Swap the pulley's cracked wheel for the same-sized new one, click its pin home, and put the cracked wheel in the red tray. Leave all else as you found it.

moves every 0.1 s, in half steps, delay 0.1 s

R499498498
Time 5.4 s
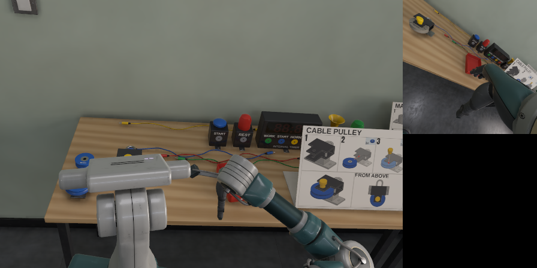C538 R534686422500600501511499599096t515488623i521606624m504606625r487607622l472604602e599675366

B502503500
B509510500
R496500501 B518520500
B527530501
B534538501
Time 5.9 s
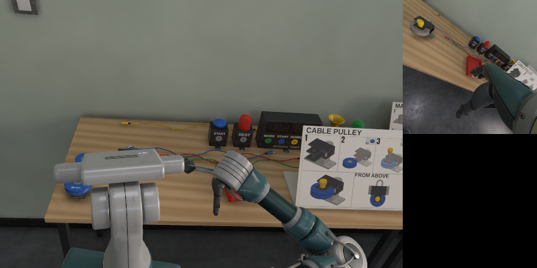C538 R530686427499600501511499599096t515488623i521606624m504606625r487607622l472604602e595675370

B539544501
B541547500
B541547500
B540545500
B537542501
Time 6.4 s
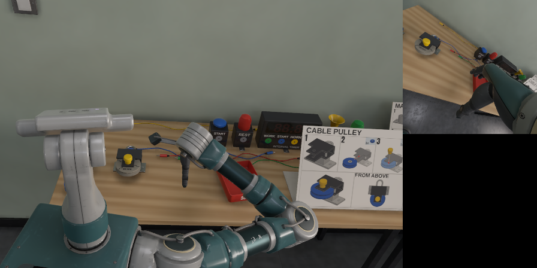C538 R507686451500600500511500599096t515488623i521606624m504606625r487607622l472604602e574675393

B532536501
B524528500
B516518500
R499498494 B507508500
hold
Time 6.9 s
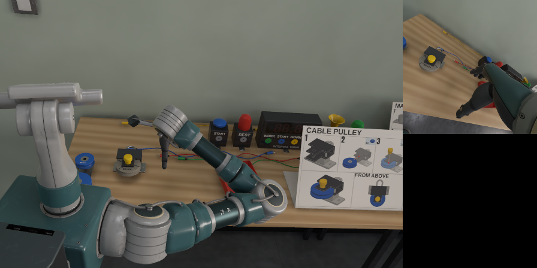C538 R493686467500600500511500599096t515488623i521606624m504606625r487607622l472604602e559675410

hold
hold
hold
hold
hold
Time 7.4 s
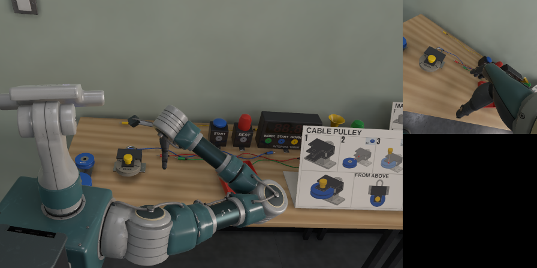C538 R493686466500600500511500599096t515488623i521606624m504606625r487607622l472604602e558675410

hold
hold
R497500497
R493502496499500504500
R487506495496498507500
R482510491493498513500
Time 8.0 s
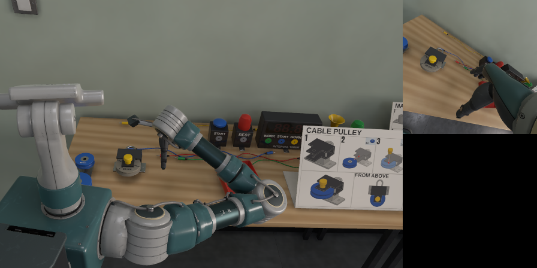C538 R493687466498600500511500599096t515488623i521606624m504606625r487607622l472604602e558675411

R474514487491498518500e505504489
R469516484488500524500e508502485
R462516480485500529500e508506483
R456516477481500535500e506510483
R451514473478502538500e509510482
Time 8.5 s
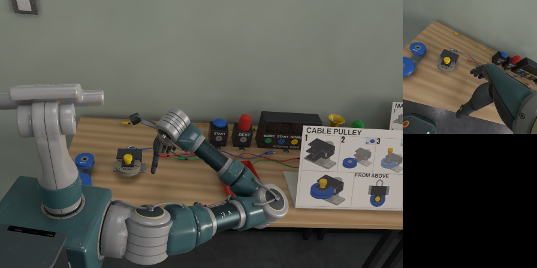C538 R484691462477597489508514599096t515488623i521606624m504606625r487607622l472604602e559676408

R446510468475504543500e510510478
R443504465472506549500e511512474
R441496463466510553500e511514472
R439486464459512556500e510514476
R440476467455514559500e508510477
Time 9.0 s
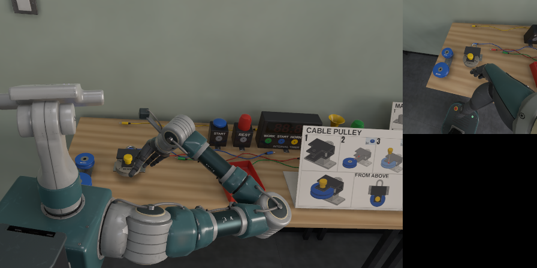C538 R468691453438571468501541591096t515488623i521606624m504606625r487607622l472604602e561680404

R442464469450518562500e508510475
R446452476443520564500e508512477
R452444486439522565500e505512481
R459438498433524564500e504512484
R467434510427524564500e501512488
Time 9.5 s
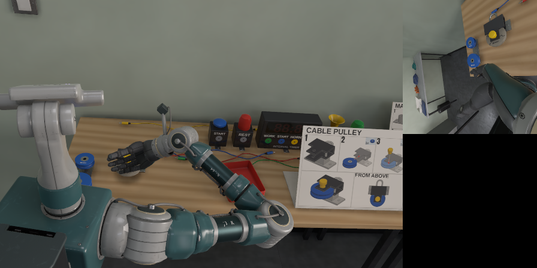C538 R453677447407505463480576561096t515488623i521606624m504606625r487607622l472604602e562682399

R475436525423522563500e498514493
R484442539419522560500e494514501
R491450555415522559500e493516504
R497458571414522557500e489516512
R502472585414522555500e486516517
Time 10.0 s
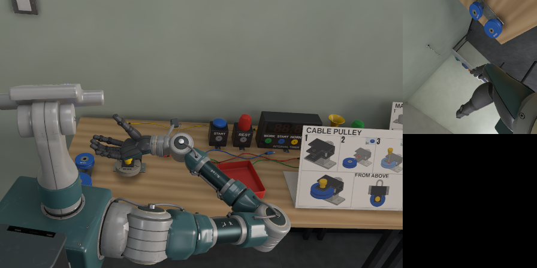C538 R449659459421439505440579508096t515488623i521606624m504606625r487607622l472604602e561686399

R505488596415522551500e484514523
R509504607416522547500e481512528
R510518612417524543500e477510534
R508532611419524538500e474506539
R502544608420524532500e473502543
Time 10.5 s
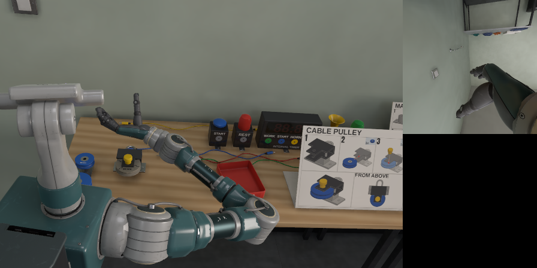C538 R454659490459441569410536477096t515488623i521606624m504606625r487607622l472604602e556689406

R496554600422524526500
R491562588424522523500e465494549
R486568575426518517500e465490549
R481574559425516510500e465482549
R479576544426514507500e464482547
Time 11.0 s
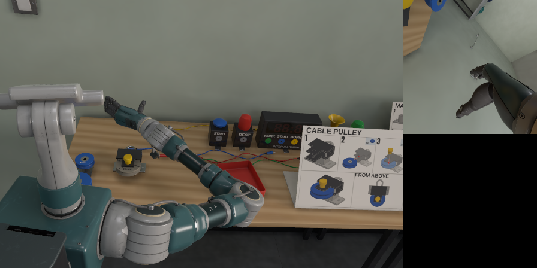C538 R454678516484497599401500484096t515488623i521606624m504606625r487607622l472604602e547688419

R481572528427514503500e464478545
R485570513428512499500e468476539
R492560498429510497500e471474536
R498552485431508495500e474474531
R502538476435506494500e477474527
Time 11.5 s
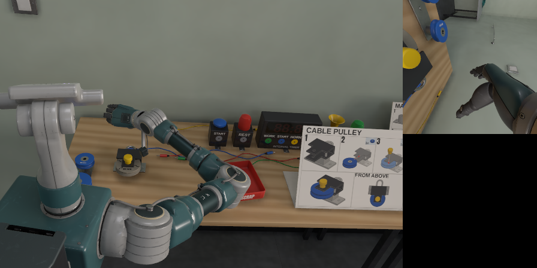C538 R451699520495560580400493499096t515488623i521606624m504606625r487607622l472604602e538683430

R504526468440504493500e478478523
R508514461444502494500
R510504459450500496500
R510496459456498495500
R508490459460496496500
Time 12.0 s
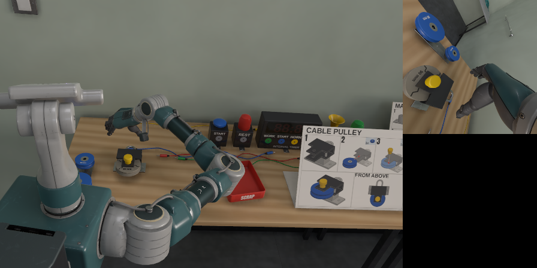C538 R453705510499592540400498503096t515488623i521606624m504606625r487607622l472604602e534677435

R508486461464494497500
R507484465468494496500
R506482467472494497500
R507482471478494499500
R506484475482494500500
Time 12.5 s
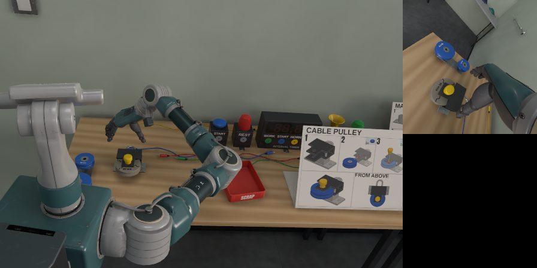C538 R456702499500599511400500498096t515488623i521606624m504606625r487607622l472604602e531673438

R505488481486496499500
R501490486488496499500
R499492489
hold
hold
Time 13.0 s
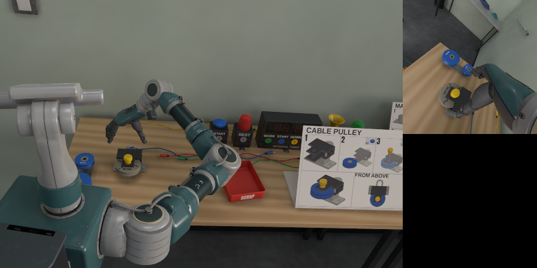C538 R457699495500600500400500494096t515488623i521606624m504606625r487607622l472604602e530671439

hold
hold
R499500498
R497498495
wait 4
Ri501500500r500492501l500498501
Ri502500500m501500500r500462496l502480507
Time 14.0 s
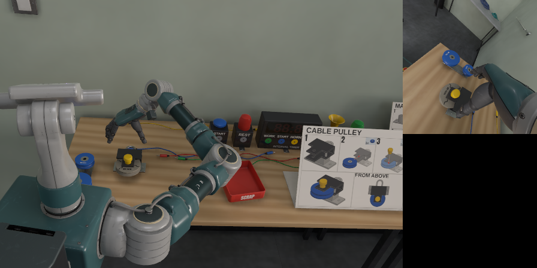C538 R457699494500600500400500494096t515488623i521606624m504606625r487607622l472604602e530671439

Rm502500500r502437471l505448498
Ri502500500r502446450l507438471
Rr502472451l505458452
Rr501495472
Rl501499484
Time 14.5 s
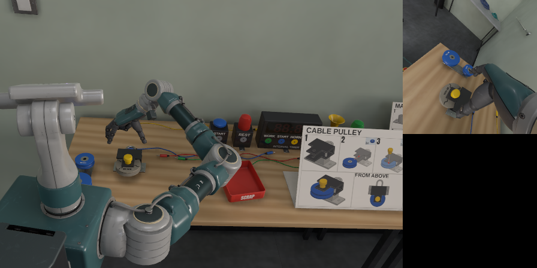C538 R457699494500600500400500494096t515488623i524605624m506606625r489540572l479538570e530671439

Rr500501497l501500498
R499508498t500505501i500491501m500494500r500500498l500500497
R499524498501500502500t500511501i500486501m500489500l500501497
R499538496501500504500t500511501i500486500m500488500
R501544494503500505500t500513500i500489500m500488500
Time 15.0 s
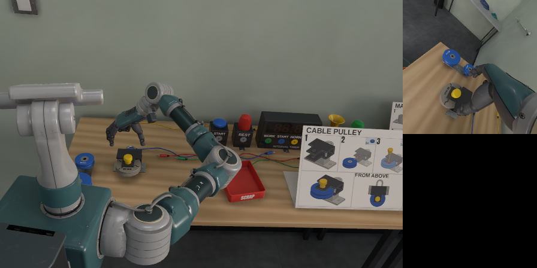C538 R457702494498600501400499494086t515495624i524594626m506598625r490540566l479539560e531673438

R501544496503500505500t500513500i500488500m500488500
R499544496503500505500t500513500i500487500m500488500
R499540498503500505500t500513500i500489500m500488500
R499534496t500510500i500495500m500489500
R499530498t500503500i500497500m500495500
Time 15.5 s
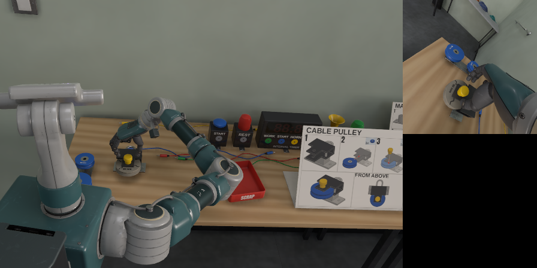C538 R457714494494600503400494494049t515514624i524576625m506580625r490540566l479539560e533680435

R499526498t500502500i500499500m501496500
R499522498t500502500i500497500
R499518498t501512498i499493499m500494498r500500498l500500498
R499514498t500501500i500499500m500499500r500500501l501500500
Ri500502500m500501500r500500501l501500500
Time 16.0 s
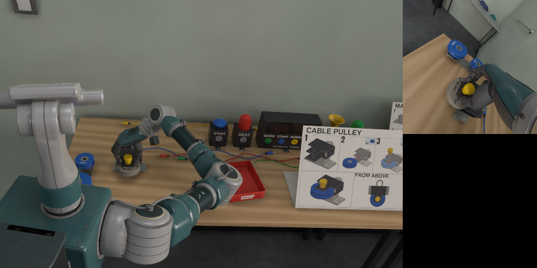C538 R457720494494600503400494494034t516523624i523571625m506572624r490540565l479539559e533684433

Rt499495501l500500501
hold
hold
R498500500t500506500i500494500m500495500
Rt500512500i500489500m500489500
R498500500i500489500m500489500
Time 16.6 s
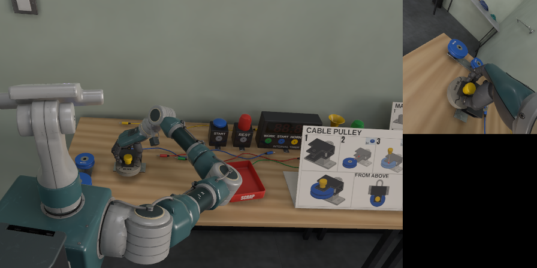C538 R457721494494600503400494494036t515521625i524571625m507572625r490540566l478539560e533684433

Rt501508498i500497499m500497499r500500499l501500499
Rt502518494i499494498m499495497r500500497l501500497
Rt503528489i498490496m499491495
Rt503530488i498488496m499489495r500500497l501500497
Rt503529489m500491497r500500497l501500497
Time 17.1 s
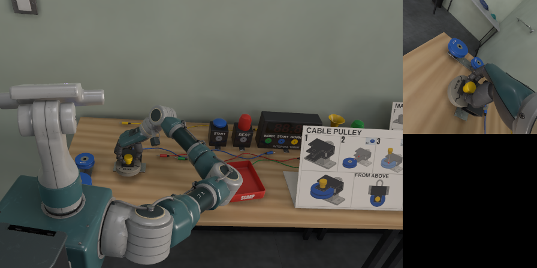C538 R458721494495600503400495495019t515529624i523563624m506562623r490540564l479539557e533684433

R492494498501498502500
R494490499i499490497m500493497r500500497l500500498
R494488499r500501497l500500498
R493484496t503527489l500500498
R493480496t502526490i498491497m500494497r500501497l500501498
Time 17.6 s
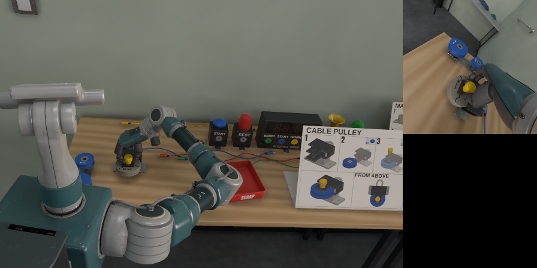C538 R458721494495600503400495494018t516529624i524563624m506561623r490540559l479539554e533684433

R495478497t502521492m500495498
R494472499m500494497r500501498l500501499
R494466499i499489496m500493497l500501499
R494458499t502524491i498485495m500490496r500501499
R494444499
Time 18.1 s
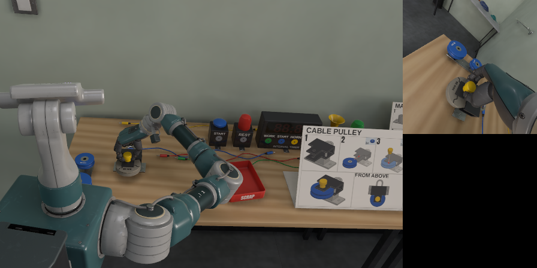C538 R458718494494600503400495494015t516533623i524564625m506562623r490541557l478541551e533683434

R486446499
R473464500m500489495r499502499l500501500
R449482506
R424492508502502500500t502522492i498487496e456492528
R407496508e445492532
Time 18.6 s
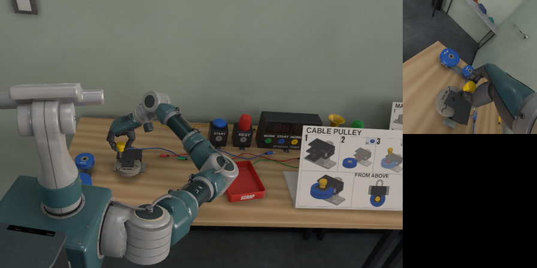C538 R450708495493600504400494494014t515534623i523564624m506562623r490543556l478542551e529679437

R403496507503500503500e437496532
R408504506t502521493m499490496e436504525
R417514504e442506519
R429520505501500502500e447506516
R439520504t502519493i499488496m500491496
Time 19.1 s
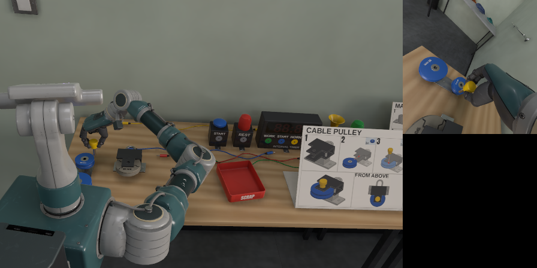C538 R426709497492600505400492494014t515534623i523564625m505561624r490543556l478542551e513678445

R452520503t502517494i499488497m500492497
R465514502504500501500t502516495i499489497
R482508500
Rt501515495i498490497m500493497
Rt501514495
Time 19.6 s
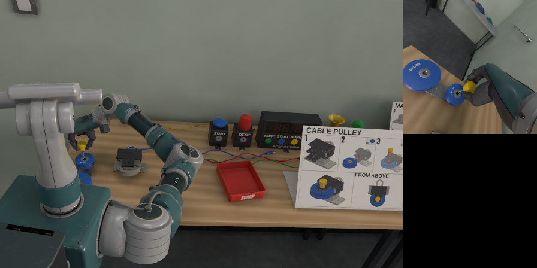C538 R417714499491599506401491494014t516533624i524564625m505561624r490543556l478542551e505680447

R499498498t501513496i498491497m500494497
hold
R500504500496500499500t501514495
R503510503492500498500t501516495i498490497m500493497
R501514502t502517495i498489497m500492497
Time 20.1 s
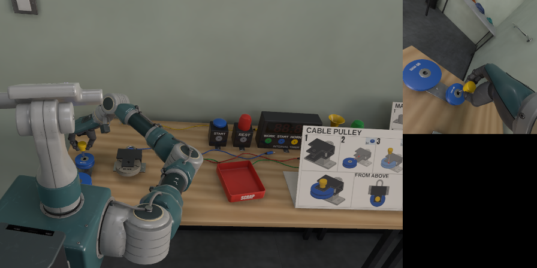C538 R418714499491600505401492494015t516533623i524563625m505561624r490543556l478542551e505680447

R500514500t502519494i498488497
R499516498m500491496
R499516498t501517494i498489496m500492496
Rt501515495i498490496
R499502498t501513496i498491497m500494497
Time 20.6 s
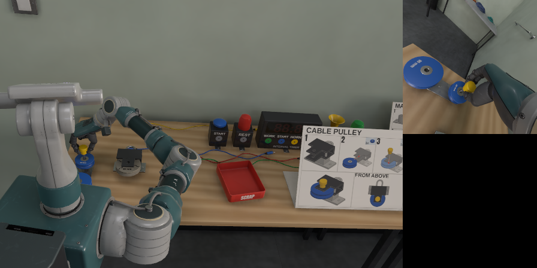C538 R418718499492600503401492494014t516533624i524563625m505561624r490543556l478542551e503682446

hold
Rt501515495i498490497m500493497
Rt501512497i499492498m500495498
R499500498t500504499i500497499m500498499
R499502498t500499500i500501500m500501500
Rt500499500
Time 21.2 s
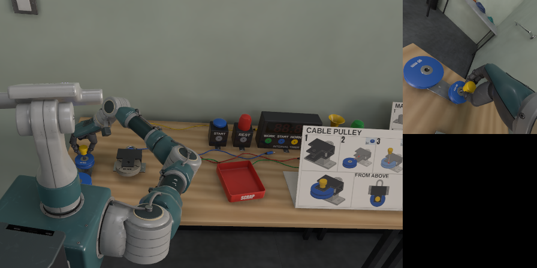C538 R418718499492600503401492494015t515532624i524564625m505561624r490543556l478542551e504682446

Rt500498500i500502500m500502500
Rt500498500i500502500m500503500
R498496500t500493500i500506500m500507500r500499501l500499501
R498480500t500488500i500511500m501513501r500499502l500500503
R503464497t500483500i500516500m501517501r500498506l500499504
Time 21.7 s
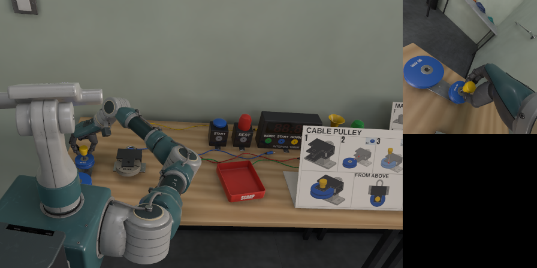C538 R418719499492600503401492494023t515528624i524568625m505565624r490543556l478542551e504682446

R524458494499500498500t500481500i500518500m501518501r500499504l501498506
R549462492t500481500i500519500m500518500r500498506
R575470490499500496500t500481500i500518500m500518500r500499505l501500502e556484489
R588482487499500496500t500482499i500516499m500518500l500500502e566488483
R592494488497500495500t500486498m500514500e565496477
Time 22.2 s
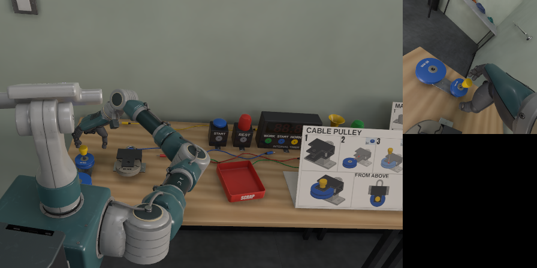C538 R428710498493600502400494494077t515501624i524595625m506592625r490540564l478540558e512678445

R588506487497500495500i500505499r500500501e558506475
R573520489497500495500i500502500l501499501e547510475
R560532490499500496500t500499500e539512477
R549538492499500496500
R541538492
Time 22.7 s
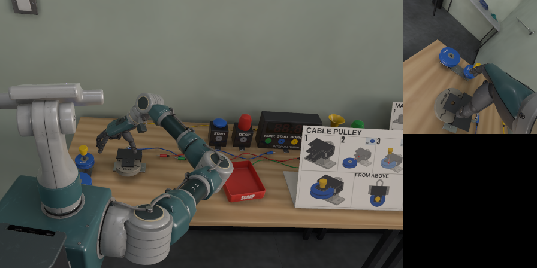C538 R450713495497600501400497494096t515487623i524606624m506606625r490540566l479539560e527679439

R531538493499500498500
R519534497
R509534498
R502532499
R499530498
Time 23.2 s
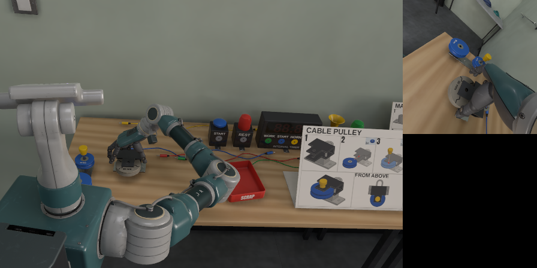C538 R458722494499600501400499494096t515488623i524605624m506606625r490540566l479539560e531684435

R497526497
R497514497
R499504498
hold
hold
hold
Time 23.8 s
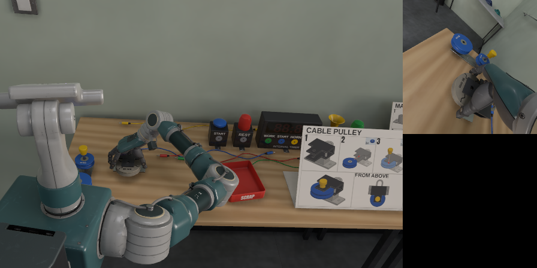C538 R458728494499600500400499494096t515488623i524605624m506606625r490540566l479539560e531686434

hold
Rt500510501i500496501m500495500
Rt500515502i500490501m500490500
Rt500511501i500488500m500488500
Rt500503500i500490500m500489500
Rt500513502i499497502m500497501r500500499l500500499
Rt501531501i499491503m500491501r500500497l500500497
